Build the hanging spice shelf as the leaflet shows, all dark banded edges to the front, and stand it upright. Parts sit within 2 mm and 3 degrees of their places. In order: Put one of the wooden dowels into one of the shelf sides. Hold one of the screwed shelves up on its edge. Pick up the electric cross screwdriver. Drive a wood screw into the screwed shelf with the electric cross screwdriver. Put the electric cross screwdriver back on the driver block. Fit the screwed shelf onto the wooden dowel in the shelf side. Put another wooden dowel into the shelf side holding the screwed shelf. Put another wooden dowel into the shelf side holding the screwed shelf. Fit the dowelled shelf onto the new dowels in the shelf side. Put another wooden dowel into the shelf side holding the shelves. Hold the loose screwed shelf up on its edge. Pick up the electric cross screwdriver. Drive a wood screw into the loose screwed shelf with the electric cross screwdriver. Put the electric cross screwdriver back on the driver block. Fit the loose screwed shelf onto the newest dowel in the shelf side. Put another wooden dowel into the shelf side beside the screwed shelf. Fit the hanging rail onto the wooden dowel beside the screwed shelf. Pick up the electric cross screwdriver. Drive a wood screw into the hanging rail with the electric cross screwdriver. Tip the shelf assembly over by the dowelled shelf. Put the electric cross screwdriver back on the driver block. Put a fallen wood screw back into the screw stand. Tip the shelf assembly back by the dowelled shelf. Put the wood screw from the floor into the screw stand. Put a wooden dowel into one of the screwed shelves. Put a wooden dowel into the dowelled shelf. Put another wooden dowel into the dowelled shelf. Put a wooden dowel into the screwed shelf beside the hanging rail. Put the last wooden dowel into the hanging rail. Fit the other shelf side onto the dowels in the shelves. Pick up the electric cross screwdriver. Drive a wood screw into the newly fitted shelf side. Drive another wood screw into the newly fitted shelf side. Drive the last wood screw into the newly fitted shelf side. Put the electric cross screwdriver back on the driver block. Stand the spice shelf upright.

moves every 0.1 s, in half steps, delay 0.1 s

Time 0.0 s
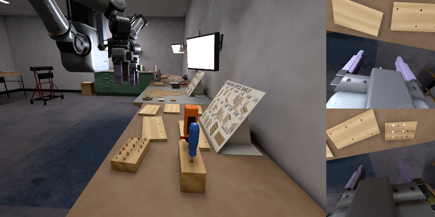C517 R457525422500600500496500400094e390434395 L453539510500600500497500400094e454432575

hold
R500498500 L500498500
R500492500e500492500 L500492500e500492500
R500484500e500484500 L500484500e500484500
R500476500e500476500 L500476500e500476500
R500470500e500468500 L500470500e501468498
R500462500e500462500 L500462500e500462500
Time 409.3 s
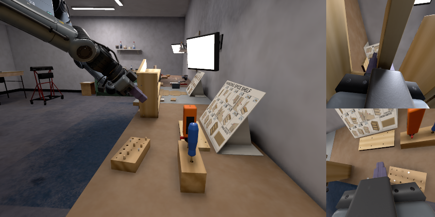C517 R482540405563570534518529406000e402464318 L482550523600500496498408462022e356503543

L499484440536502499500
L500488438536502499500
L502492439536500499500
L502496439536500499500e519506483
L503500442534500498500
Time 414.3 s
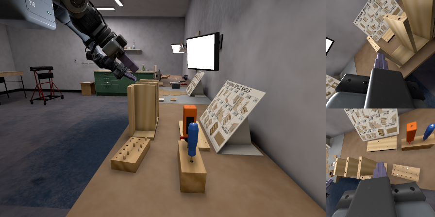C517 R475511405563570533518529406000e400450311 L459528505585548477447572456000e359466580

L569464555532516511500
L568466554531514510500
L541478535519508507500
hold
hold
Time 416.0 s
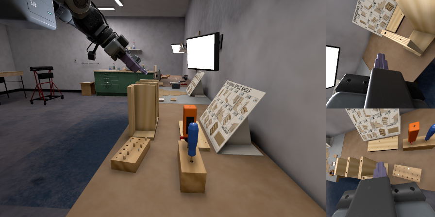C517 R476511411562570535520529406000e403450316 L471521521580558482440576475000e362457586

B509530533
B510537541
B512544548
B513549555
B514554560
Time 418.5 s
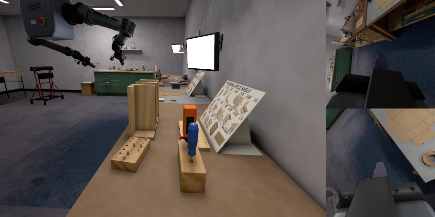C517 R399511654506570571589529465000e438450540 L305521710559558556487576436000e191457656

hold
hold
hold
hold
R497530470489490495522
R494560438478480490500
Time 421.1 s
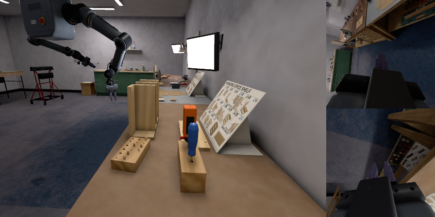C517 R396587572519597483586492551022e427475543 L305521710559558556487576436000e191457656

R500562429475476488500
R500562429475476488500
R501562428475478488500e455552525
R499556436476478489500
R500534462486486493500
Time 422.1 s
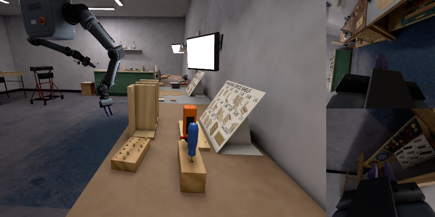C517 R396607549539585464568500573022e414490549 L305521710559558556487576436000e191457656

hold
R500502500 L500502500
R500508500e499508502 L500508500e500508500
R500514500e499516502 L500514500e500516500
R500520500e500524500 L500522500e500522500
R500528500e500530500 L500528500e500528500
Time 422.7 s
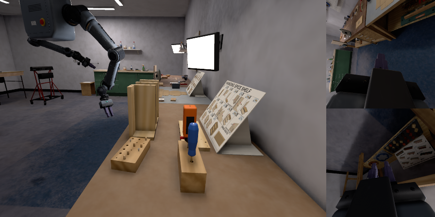C517 R396610549539585464569500573022e414493550 L305525710559558556487576436000e191460656

R500536500e500538500 L500536500e500536500
R500542500e499542502 L500542500e500542500
R500548500e496544503 L500548500e501546498
R500550500e495544502 L500548500e503544499
R501546498e496542500 L500544500e502542501
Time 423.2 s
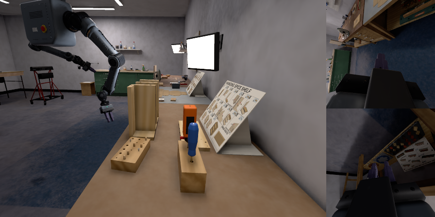C517 R396623549539585464569500573022e414504550 L305537710559558556487576436000e191472656

R500540500e498540499 L500540500e500540500
R499538502e500540500 L500540500e500540500
R500540500e500540500 L500540500e500540500
R500538500e500540500 L500538500e500538500
R500536500e500538500 L500536500e500538500
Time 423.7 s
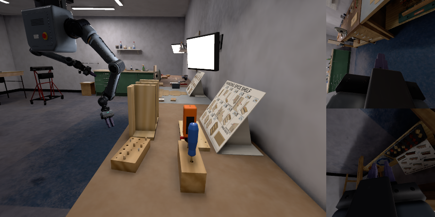C517 R396634549539585464569500573022e414515550 L305548710559558556487576436000e191483656

R500538500e500540500 L500538500e500538500
R500540500e500540500 L500540500e500540500
R500538500e500540500 L500538500e500540500
R500540500e499540502 L500540500e500540500
R500540500e499542502 L500540500e500540500
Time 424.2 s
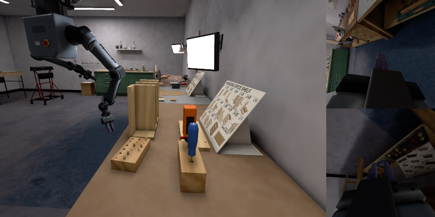C517 R396645549539585464569500573022e414526550 L305559710559558556487576436000e191494656

R499540502e500542500 L500540500e500540500
R500542500e498542499 L500542500e500540500
R500540500e498540499 L500540500e500540500
R498538499e500540500 L500538500e500538500
R500538500e500540500 L500538500e500538500
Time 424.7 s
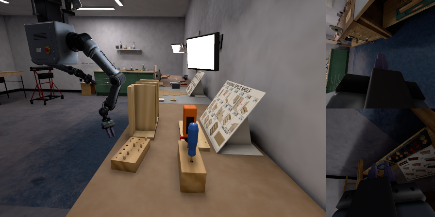C517 R396656549539585464569500573022e414538550 L305570710559558556487576436000e191505656

R500536500e501538498 L500538500e500538500
R500538500e500540500 L500540500e500540500
R500542500e499542502 L500542500e500542500
R500544500e499542502 L500542500e500542500
R500542500e498542499 L500540500e500540500
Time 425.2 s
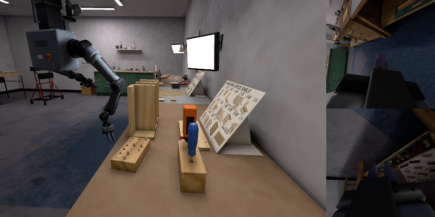C517 R396667549539585464569500573022e414549550 L305581710559558556487576436000e191516656

R500540500e500540500 L500540500e500540500
R500538500e500540500 L500538500e500540500
R500538500e500540500 L500538500e500540500
R500538500e500540500 L500538500e500540500
R500540500e500540500 L500540500e500540500
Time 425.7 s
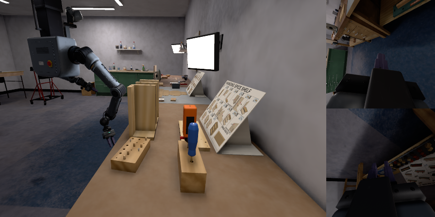C517 R396678549539585464569500573022e414560550 L305592710559558556487576436000e191527656

R500540500e500540500 L500542500e500540500
R500538500e500540500 L500538500e500538500
R500536500e501540498 L500536500e498538499
R500530500e504536497 L500530500e497536501
R500524500e504530497 L500524500e497528501
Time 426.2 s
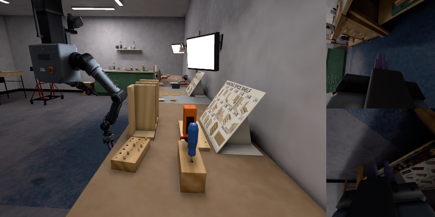C517 R396688549539585464569500573022e414570550 L305602710559558556487576436000e191538656

R502516501e503520499 L500514500e498518499
L500508500
hold
R501502498
hold
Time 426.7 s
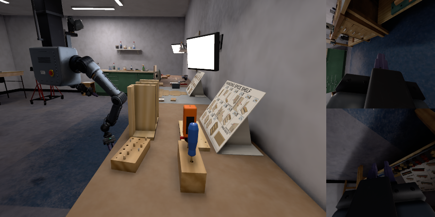C517 R396690549539585464569499573022e415573550 L305604710559557556487576436000e191540656

hold
hold
R499502502 L500502500
R500508500e497510501 L500508500e500508500
R500516500e500518500 L500516500e500516500
R500524500e500526500 L500524500e500524500
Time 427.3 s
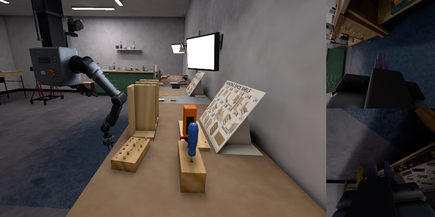C517 R396692549539585464569500573022e414575550 L305606710559558556487576436000e191542656

R500530500e500530500 L500530500e500530500
R500536500e500536500 L500536500e500536500
R500544500e497542501 L500544500e500542500
R500550500e495546502 L500550500e503546499
R500550500e495544502 L501550498e503544499
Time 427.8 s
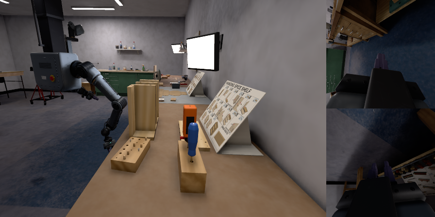C517 R396703549539585464569500573022e414585550 L305617710559558556487576436000e191553656

R500542500e497540501 L500542500e500540500
R500538500e500538500 L499538502e500538500
R500538500e500540500 L499538502e500538500
R500540500e500540500 L500540500e500540500
R500538500e500540500 L500538500e500540500
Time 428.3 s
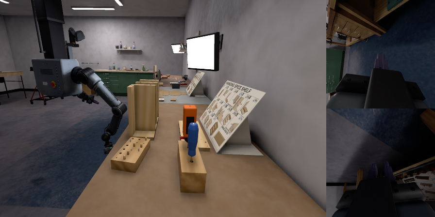C517 R396714549539585464569500573022e414596550 L305628710559558556487576436000e191564656

R500540500e500540500 L500540500e500540500
R500538500e500540500 L500538500e500540500
R500540500e499542502 L500540500e500540500
R500540500e500542500 L500540500e500540500
R499542502e498544499 L500542500e500542500
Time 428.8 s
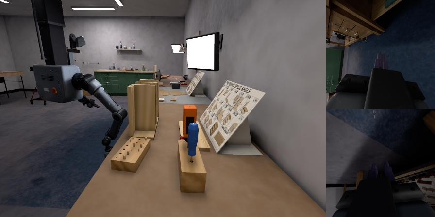C517 R396726549539585464569500573022e414607550 L305640710559558556487576436000e191575656

R500542500e500542500 L500542500e500542500
R500542500e499542502 L500544500e500542500
R500540500e500542500 L500540500e500540500
R500542500e498542499 L500542500e500542500
R500542500e498542499 L500542500e500540500
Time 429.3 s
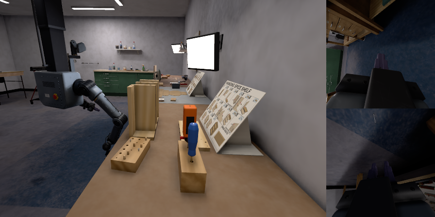C517 R396737549539585464569500573022e414619550 L305651710559558556487576436000e191586656

R498538499e500540500 L501538498e500540500
R500540500e500540500 L500538500e500540500
R502540501e500540500 L498540499e500540500
R500540500e500542500 L500540500e500540500
R500540500e500542500 L500540500e500542500
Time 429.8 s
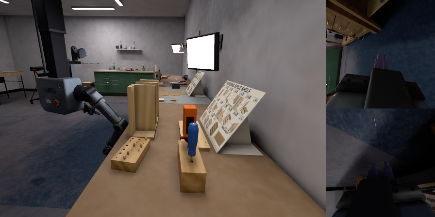C517 R396748549539585464569500573022e414630550 L305662710559558556487576436000e191598656

R500540500e500542500 L500542500e500542500
R500542500e500542500 L500542500e500542500
R500542500e499542502 L500542500e500542500
R500542500e499542502 L500542500e500542500
R500542500e498542499 L500542500e500542500
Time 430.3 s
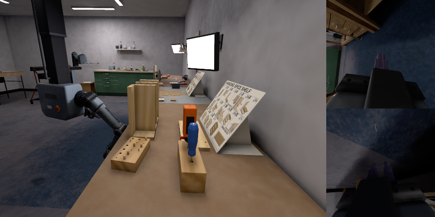C517 R396760549539585464569500573022e414642550 L305674710559558556487576436000e191609656

R500540500e498542499 L500540500e500540500
R500540500e500540500 L500540500e500540500
R500538500e500540500 L500538500e500540500
R500532500e503538499 L500532500e499536502
R500526500e505534498 L500524500e497532501
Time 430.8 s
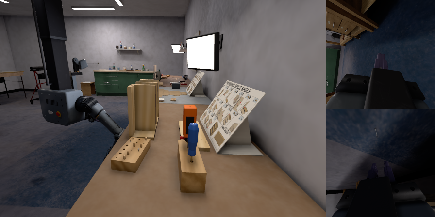C517 R396770549539585464569500573022e414653550 L305684710559558556487576436000e191620656

R500518500e504524497 L500518500e498522499
R500510500e500512500 L500512500
Re497504501
hold
hold
hold
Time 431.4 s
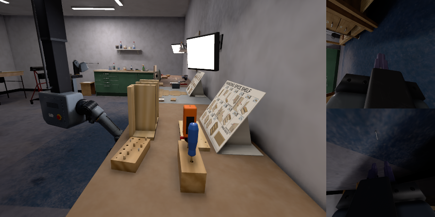C517 R396773549539585464569500573022e414656550 L305687710559558556487576436000e191623656

hold
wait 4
R501542498500502500500
R500584496499504502500
R498598495499504502500
R496592498500504500500
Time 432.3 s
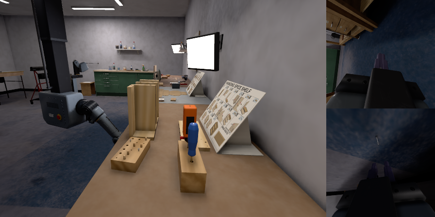C517 R396788548537585462570501571022e406662553 L305687710559558556487576436000e191623656

R498576499
R500556500
R503530499
R503508499
L503500499
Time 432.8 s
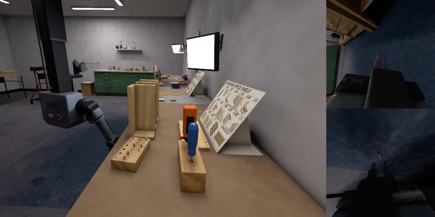C517 R396800548537585462571500570022e394669557 L305687710559558556487576436000e191623656

hold
hold
hold
hold
hold
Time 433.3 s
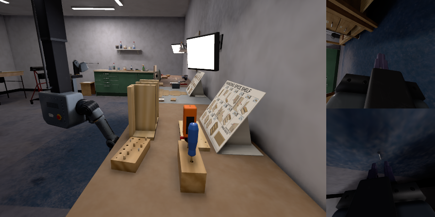C517 R396800548537585462571500570022e394669557 L305687710559558556487576436000e191623656

hold
hold
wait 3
R500512500
R500524500
R497526501
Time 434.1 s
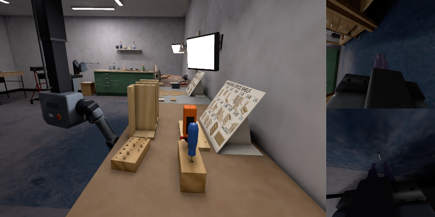C517 R396802548537585462571500570022e391671558 L305687710559558556487576436000e191623656

R497520501
R497514501
R502510501
R502510501
R501508498
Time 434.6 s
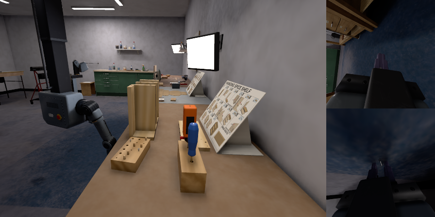C517 R396807548537585462571500570022e384673559 L305687710559558556487576436000e191623656

R498504499
hold
hold
R502500501500498500478
hold
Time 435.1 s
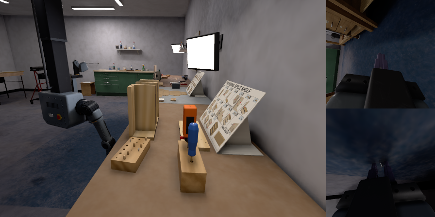C517 R396808548537585462571500570022e383674559 L305687710559558556487576436000e191623656

hold
hold
hold
hold
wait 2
R500486500
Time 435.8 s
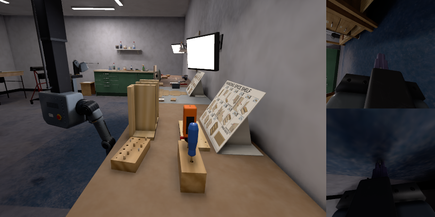C517 R396808548537585462570500571002e383674559 L305687710559558556487576436000e191623656

R501468498
R503452499e571472489
R503442499e571466489
R503434499
R500428500
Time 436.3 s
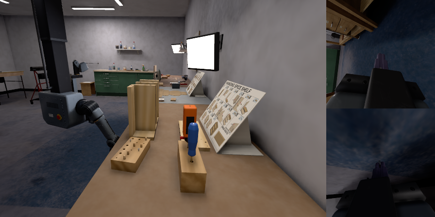C517 R396796548538585463570500571002e401666555 L305687710560557556487576436000e191623656

R498426499
R498430499
R500458500
R502486501
hold
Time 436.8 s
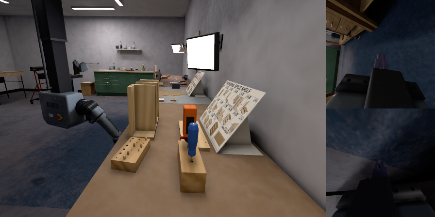C517 R396780547538585463570500571002e411659551 L305687710560557556487576436000e191623656

hold
hold
hold
hold
hold
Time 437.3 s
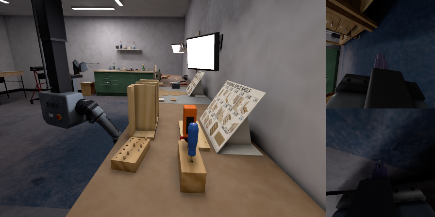C517 R396780548538585462570500571002e411659551 L305687710559558556487576436000e191623656

hold
R498498499 L499496502
R500492500e500490504 L500490500e500490500
R500484500e500480504 L500484500e500482500
R499476502e499474502 L500478500e500476500
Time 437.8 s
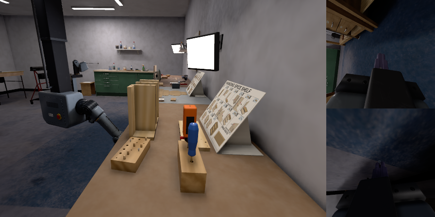C517 R396778548537585463570500571002e411657551 L305685710559557556487576436000e191621656

R500470500e500470500 L500472500e500470500
R500464500e500464500 L500464500e500464500
R500460500e502460501 L500458500e500460500
R500454500e505456498 L500452500e498458499
R502450501e506454496 L500450500e498456499
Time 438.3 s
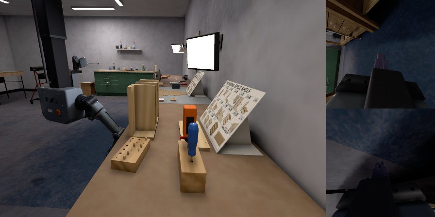C517 R396767548537585463570500571002e412647551 L305674710559557556487576436000e191611656

R500454500e504456497 L500454500e500456500
R500460500e500460500 L500460500e500460500
R500462500e499462502 L499462502e500462500
R500462500e500460500 L499462502e500460500
R500460500e500460500 L500460500e500458500
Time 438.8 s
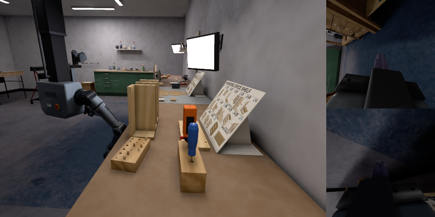C517 R396756548537585463570500571002e412635551 L305662710559558556487576436000e191600656

R500458500e500458500 L500458500e500460500
R500458500e500458500 L500458500e500458500
R500460500e500458500 L500460500e500458500
R500460500e500458500 L500460500e500460500
R500460500e500460500 L500460500e500460500
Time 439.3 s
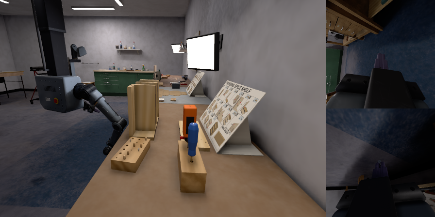C517 R396744548537585463570500571002e412624551 L305651710559558556487576436000e191588656

R500460500e500460500 L500460500e500460500
R500458500e501458498 L500458500e500460500
R500458500e500458500 L500460500e500458500
R500458500e500458500 L500458500e500458500
R500460500e500458500 L500458500e500458500
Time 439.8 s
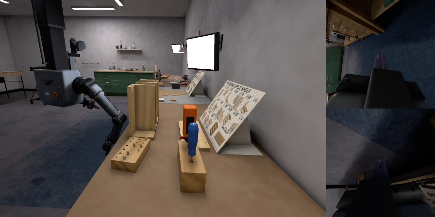C517 R396732548537585463570500571002e412612551 L305640710559558556487576436000e191577656

R500460500e499458502 L500460500e500458500
R500458500e500458500 L500458500e500458500
R499460502e500458500 L500460500e500460500
R500458500e500458500 L500458500e500458500
R500456500e503456499 L500456500e500458500
